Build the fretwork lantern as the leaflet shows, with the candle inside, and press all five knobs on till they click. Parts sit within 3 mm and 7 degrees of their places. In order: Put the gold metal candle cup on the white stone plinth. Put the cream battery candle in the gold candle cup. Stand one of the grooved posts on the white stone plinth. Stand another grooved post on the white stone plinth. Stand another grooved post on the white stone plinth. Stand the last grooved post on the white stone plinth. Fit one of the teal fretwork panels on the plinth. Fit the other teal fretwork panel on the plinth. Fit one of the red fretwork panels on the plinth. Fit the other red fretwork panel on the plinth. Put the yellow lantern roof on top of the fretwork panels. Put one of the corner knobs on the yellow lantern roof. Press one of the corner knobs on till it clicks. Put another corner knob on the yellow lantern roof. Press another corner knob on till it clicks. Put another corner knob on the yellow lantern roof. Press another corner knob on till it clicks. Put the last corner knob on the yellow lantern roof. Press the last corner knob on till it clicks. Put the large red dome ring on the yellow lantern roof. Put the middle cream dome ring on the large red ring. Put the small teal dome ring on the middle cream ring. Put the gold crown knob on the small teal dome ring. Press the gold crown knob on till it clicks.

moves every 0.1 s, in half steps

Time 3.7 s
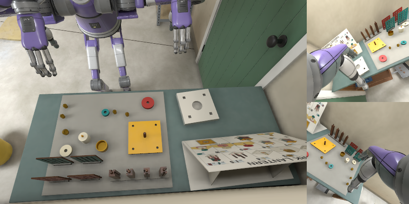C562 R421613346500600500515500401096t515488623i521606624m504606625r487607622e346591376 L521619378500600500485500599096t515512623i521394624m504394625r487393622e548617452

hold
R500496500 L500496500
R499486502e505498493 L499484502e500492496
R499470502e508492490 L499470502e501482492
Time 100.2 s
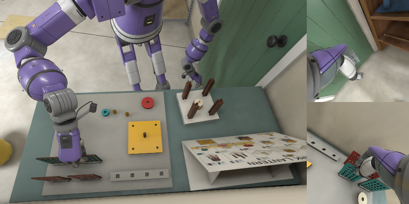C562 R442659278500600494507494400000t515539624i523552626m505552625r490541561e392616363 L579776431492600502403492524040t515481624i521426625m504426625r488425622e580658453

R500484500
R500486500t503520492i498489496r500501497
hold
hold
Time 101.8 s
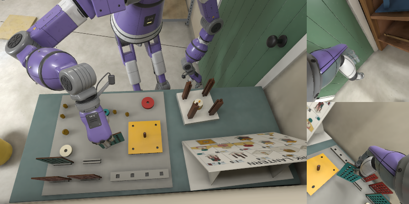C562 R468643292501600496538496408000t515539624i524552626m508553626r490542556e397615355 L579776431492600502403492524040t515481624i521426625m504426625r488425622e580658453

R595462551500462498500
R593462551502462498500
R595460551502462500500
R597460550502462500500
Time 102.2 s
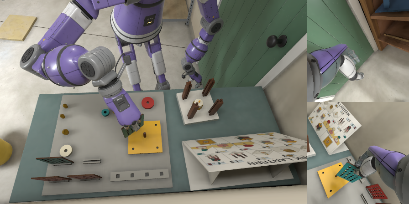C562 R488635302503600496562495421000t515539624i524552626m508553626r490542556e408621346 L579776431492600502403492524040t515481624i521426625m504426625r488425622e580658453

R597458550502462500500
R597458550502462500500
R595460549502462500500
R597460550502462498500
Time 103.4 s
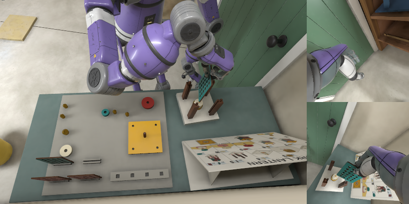C562 R550612334503600502600497492000t516539624i524552626m507553626r490543556e468614327 L579776431492600502403492524040t515481624i521426625m504426625r488425622e580658453

R593510551500464498500e569478509
R577536542500468498500e545494510
R552550527502474498500
R525546512502486498500
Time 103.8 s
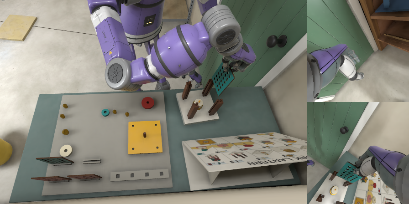C562 R566618343503600503599497516000t516539624i524552626m507553626r490543556e481612330 L578777431492600502403492524040t515481624i521426625m504426625r488425622e580658453

R507536503500494498500
R500522500
R500510500
hold
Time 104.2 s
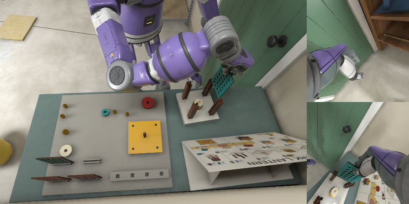C562 R567623344503600503598496519000t516539624i524552626m507553626r490543556e480615331 L579776431492600502403492524040t515481624i521426625m504426625r488425622e580658453

R500502500
hold
hold
R498502500500502492500
R496504499501502485500
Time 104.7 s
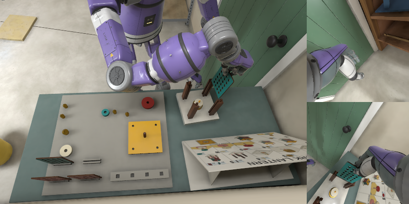C562 R567623344505600503598494518000t516539624i524552626m507553626r490543556e479616331 L579777431492600502403492524040t515481624i521426625m504426625r488425622e580658453

R496504499500502488500
hold
hold
hold
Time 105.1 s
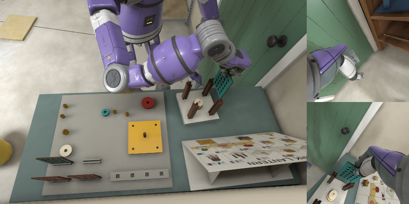C562 R567624344511599503598489517000t516539624i524552626m507553626r490543556e477619331 L578777431492600502403492524040t515481624i521426625m504426625r488425622e580658453

hold
hold
R500502500
R500506498
R500508498
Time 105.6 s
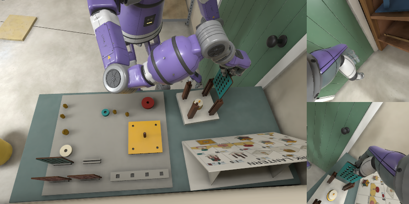C562 R567624343511599503598489517000t516539624i524552626m507553626r490543556e477619331 L579777431492600502403492524040t515481624i521426625m504426625r488425622e580658453

R500506500
R500506500
R500506500
R500508500
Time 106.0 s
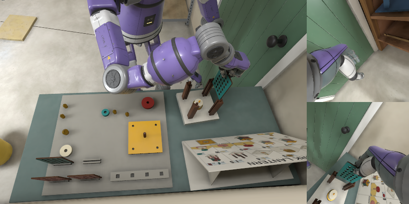C562 R567626343511599503598489517000t516539624i524552626m507553626r490543556e476620331 L579777431492600502403492524040t515481624i521426625m504426625r488425622e580658453

R500510500
R498510500
R498508500
R500506500
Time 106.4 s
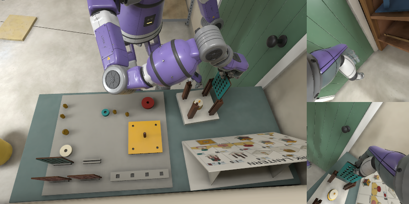C562 R567628343511599503598489517000t516539624i524552626m507553626r490543556e476621332 L579777431492600502403492524040t515481624i521426625m504426625r488425622e580658453

hold
hold
hold
R500512502
R500528502
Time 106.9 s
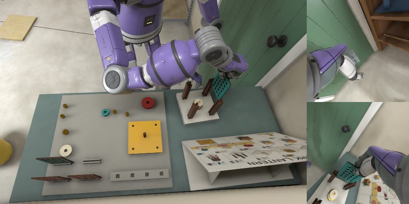C562 R567629344511599503598489517000t516539624i524552626m507553626r490543556e475622332 L579776431492600502403492524040t515481624i521426625m504426625r488425622e580658453

R500542500
R500552500
R500558500
R500562500
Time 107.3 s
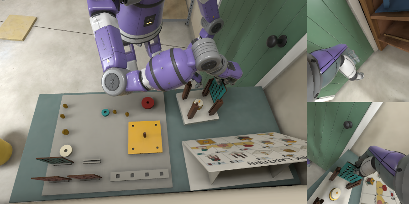C562 R567639344511599503598489517000t516539624i524552626m507553626r490543556e473627334 L579777431492600502403492524040t515481624i521426625m504426625r488425622e580658453

R500558502
R500554502500498500500
R500546500
R500538498
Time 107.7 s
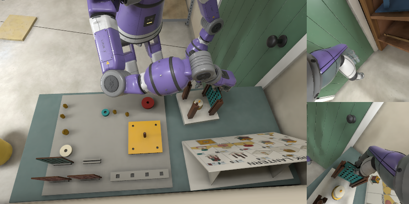C562 R567651344511599503598489518000t516539624i524552626m507553626r490543556e470633337 L579777431492600502403492524040t515481624i521426625m504426625r488425622e580658453

R500528500
R500520500
hold
hold
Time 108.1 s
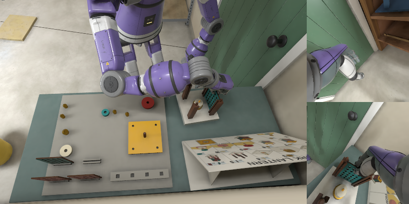C562 R567655344511599503598489518000t516539624i524552626m507552626r490543556e469635338 L579776431492600502403492524040t515481624i521426625m504426625r488425622e580658453

R500500500
hold
Rt503515494i498493497m498492495
Rt501505498i499498499m499497498
Rt500499500i500501500m500501500
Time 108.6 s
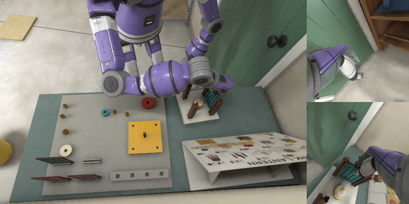C562 R567655344511599503598489518000t516538624i524553626m506553625r490543556e469635338 L579777431492600502403492524040t515481624i521426625m504426625r488425622e580658453

Rt500499500i500501500m501501500
Rt500499500i500502500m501502500
Rt500498500i500502500m500502500
Rt500495500i500506500m500507500r500499501
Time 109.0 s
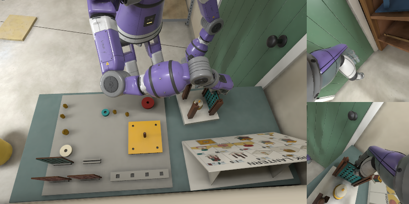C562 R567655344511599503598489518005t516536624i524556626m507556626r490543556e469635338 L579777431492600502403492524040t515481624i521426625m504426625r488425622e580658453

Rt500493500i500508500m500508500r500499505
Rt500496500m500506500r500497507
Rm499503500r500498507
Rr500499505
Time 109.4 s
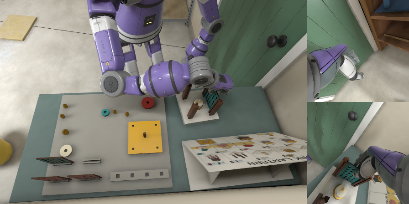C562 R567655344511599503598489518018t516530624i524563626m507563626r490540564e469635338 L579777431492600502403492524040t515481624i521426625m504426625r488425622e580658453

Ri500500499
Rt499500500
Rr500500501
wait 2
Re504510509
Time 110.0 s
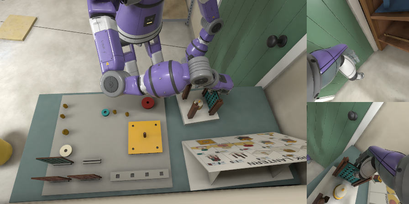C562 R567655344511599503598489518018t515530624i524563625m506563626r490540566e469635338 L579776431492600502403492524040t515481624i521426625m504426625r488425622e580658453

Re514530528
Re525546544
Re530548551
Re535544554
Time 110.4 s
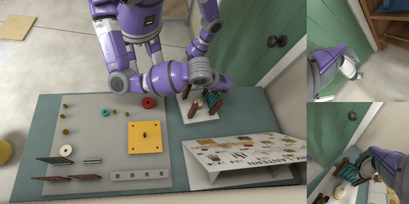C562 R567655344511599503598489518018t515530624i524563625m506563626r490540566e474643345 L579776431492600502403492524040t515481624i521426625m504426625r488425622e580658453

Re537540556
Re526526540
hold
hold
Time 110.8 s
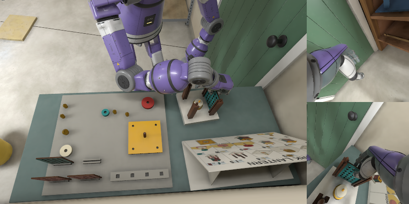C562 R567655344511599503598489518018t515530624i524563625m506563626r490540566e479648354 L579776431492600502403492524040t515481624i521426625m504426625r488425622e580658453

hold
R500472500e497480476
R496446499500502500500e489460451
R468444490500512500500e456456439
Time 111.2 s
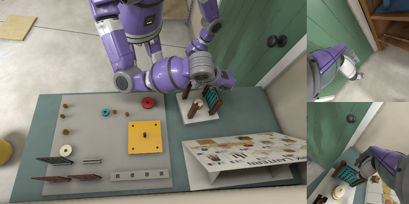C562 R566648344511599502598489517018t515530624i524563625m506563626r490540566e478644349 L579777431492600502403492524040t515481624i521426625m504426625r488425622e580658453

R433462480500522500500e427472449
R405480474500528500500
R394494470502530502500
R394500466502532502500
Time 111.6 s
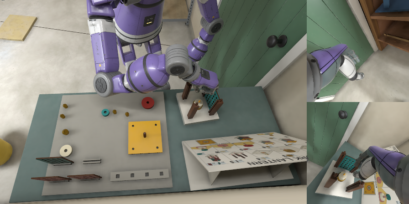C562 R547644338511599500599489497018t515530624i524563625m506563626r490540566e461642342 L578777431492600502403492524040t515481624i521426625m504426625r488425622e580658453

R391502464502534502500
R389504462502536502500
R391504462500534502500
R392504460501534504500
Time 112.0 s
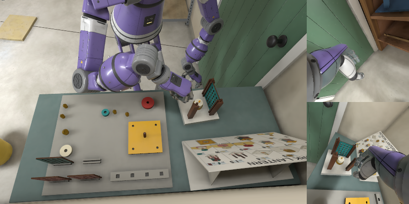C562 R524645330510599498595490472018t515530624i524563625m506563626r490540566e440644346 L579776431492600502403492524040t515481624i521426625m504426625r488425622e580658453

R394504459501534504500
R394504457500534502500
R394504457500534502500e410484542
R394504455502534502500e415482545
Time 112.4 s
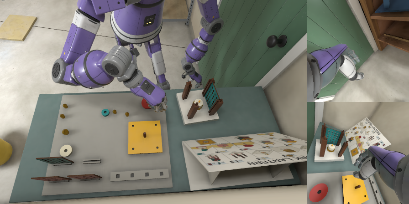C562 R502646321509600497586491449018t515530624i524563625m506563626r490540566e420641353 L579776431492600502403492524040t515481624i521426625m504426625r488425622e580658453

R394506455502534502500e420478548
R396506455500534502500e428476549
R393504453501534504500e440478548
R397504453501534504500e454486546
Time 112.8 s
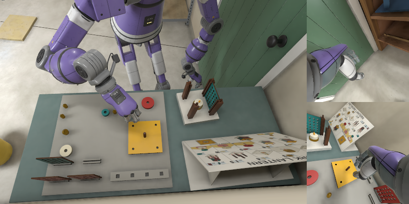C562 R480646312507600496571492430018t515530624i524563625m506563626r490540566e404636363 L579776431492600502403492524040t515481624i521426625m504426625r488425622e580658453

R397504451500534502500e464492544
R394506449500534502500e473498540
R394506449500534502500e482500534
R396506449501536504500e489502527
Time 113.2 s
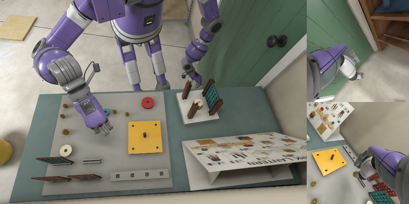C562 R458647301505600495552493415018t515530624i524563625m506563626r490540566e398636372 L579776431492600502403492524040t515481624i521426625m504426625r488425622e580658453

R398504446501536504500
R400506446500534502500
R400506446500534502500
R400506446500534502500
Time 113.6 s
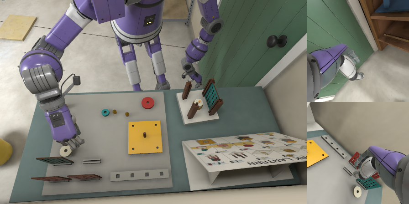C562 R437648290503600495529494405018t515530624i524563625m506563626r490540566e397635375 L579777431492600502403492524040t515481624i521426625m504426625r488425622e580658453

R399504442500534502500
R408504445499532504500
R419504450499528504500
R437504461500520502500
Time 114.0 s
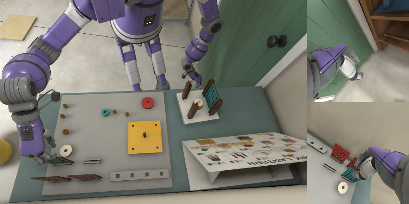C562 R418649280501600495508495400018t515530624i524563625m506563626r490540566e396632372 L579777431492600502403492524040t515481624i521426625m504426625r488425622e580658453

R456502472
R477502484
hold
hold
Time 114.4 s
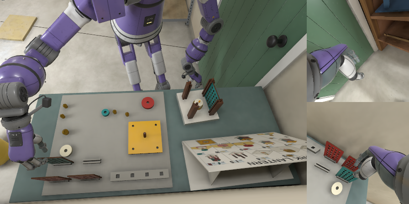C562 R413649277500600495506495400018t515530624i524563625m506563626r490540566e395631370 L579776431492600502403492524040t515481624i521426625m504426625r488425622e580658453

hold
R502516498t500501500m500499500
R501532496
R501542496
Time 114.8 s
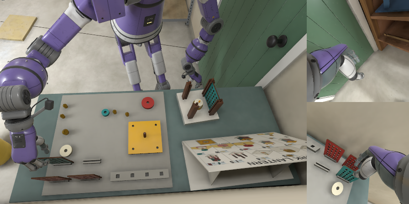C562 R414653276500600495506495400017t515531624i524563625m506563626r490540566e396632371 L579777431492600502403492524040t515481624i521426625m504426625r488425622e580658453

R502540498
R500532500
R498522500
R500512500
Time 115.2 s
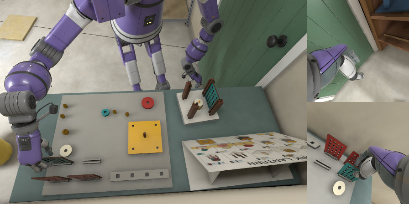C562 R414659276500600495506495400016t515531624i524563625m506562626r490540566e397634372 L579776431492600502403492524040t515481624i521426625m504426625r488425622e580658453

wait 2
R500500500
Rt500503500i500498500m500497500
Rt500505500i500496500m500495500
Rt500505500i500496500m500494500
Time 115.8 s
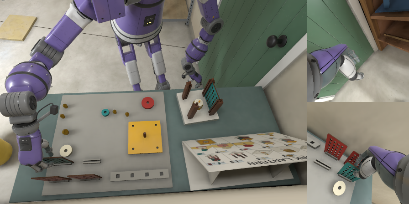C562 R414660276500600495506495400012t515534624i524561625m506560626r490540566e397635372 L579776431492600502403492524040t515481624i521426625m504426625r488425622e580658453

Rt500505500i500496500m500494500
Rt500505500i500496500m500494500
Rt500505500i500496500m500494500
Rt500500499i500495500m500499499
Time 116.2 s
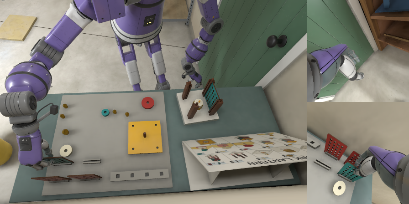C562 R414659276500600495506495400002t515538625i524556625m506554627r490540566e397635372 L579776431492600502403492524040t515481624i521426625m504426625r488425622e580658453

Rt500499499i500495500
Rt500506498i499499499m500496498
Rt501515496i498498498m500492497r500500498
Rt502522493i498495497m499489496r500500497
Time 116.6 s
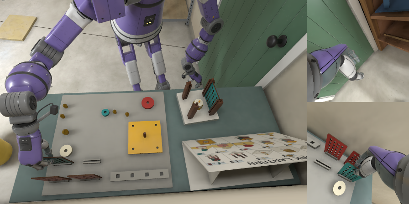C562 R414660276500600495506495400000t515538624i524554625m507553626r490540566e397635372 L579777431492600502403492524040t515481624i521426625m504426625r488425622e580658453

Rt502523491i498491496m498488494r500500497
Rt502521492r500500497
R500498500m499487493r500500497
R500494500r500500497
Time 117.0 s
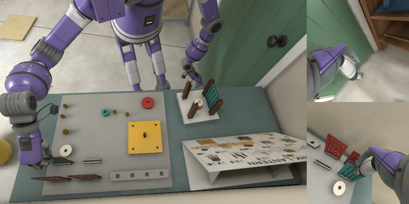C562 R414659276500600495506495400000t514540624i523554625m504553626r490540561e397635372 L579777431492600502403492524040t515481624i521426625m504426625r488425622e580658453

R500486500
R500482500i498492497r500501497
R500488500
R500496500
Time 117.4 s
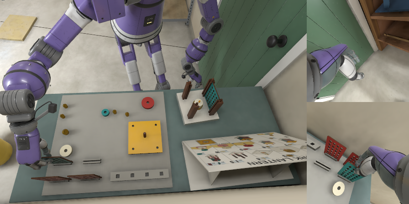C562 R414657276500600495507495400000t514540625i523554625m504553626r490541558e397634372 L579776431492600502403492524040t515481624i521426625m504426625r488425622e580658453

Rr500501498
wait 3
R498500500
hold
hold
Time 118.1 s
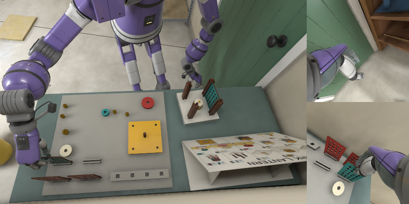C562 R414657276500600495507495400000t514540625i523554625m504553626r490542556e397633372 L579776431492600502403492524040t515481624i521426625m504426625r488425622e580658453

hold
R500488500t502520492m501486492r500501500
R502476502
R522474510498496500500
R547480523500488500500
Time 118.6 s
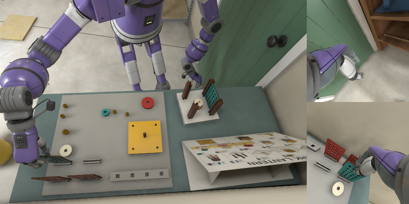C562 R415653277500600494507494400000t516540625i523554625m509553626r490543556e396633371 L579776431492600502403492524040t515481624i521426625m504426625r488425622e580658453

R570484535500476500500
R588484542500468500500
R595484547500464500500
R599482548500460500500
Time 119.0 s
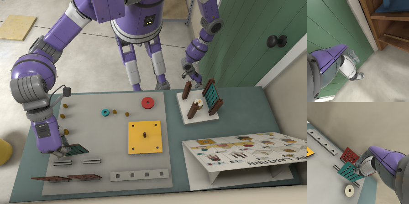C562 R432650285501600494528494404000t516540625i523554625m509553626r490543556e396634373 L579777431492600502403492524040t515481624i521426625m504426625r488425622e580658453

R597482548502460500500
R599480550502460500500
R597478548500460500500
R599478548500460498500
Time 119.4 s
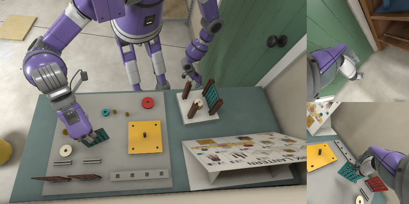C562 R452646295501600494553494416000t516540625i523554625m509552626r490543556e397632370 L579776431492600502403492524040t515481624i521426625m504426625r488425622e580658453

R597478546502462498500i499493497m496486492
R599476548502460500500e516486458
R597474548500460500500e523488453
R597474546500462498500e533492449
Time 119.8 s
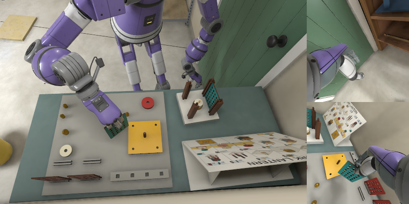C562 R473641305503600495575495434000t516540625i524554625m508552626r490543556e400629361 L579776431492600502403492524040t515481624i521426625m504426625r488425622e580658453

R597474546500462498500e544498443
R597472546500462498500e558504440
R597472546500460498500e570508440
R597472546502460498500e582510441
